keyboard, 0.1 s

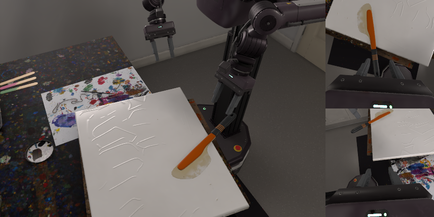R 3 613 867, 20 77 -60, -95 1 -30, 51. L 185 616 609, -28 94 -21, -58 1 82, 55. Camera 763, 0 72 69, 100 1 0

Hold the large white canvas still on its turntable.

R> d1 f4 s1 k1 e3 l3
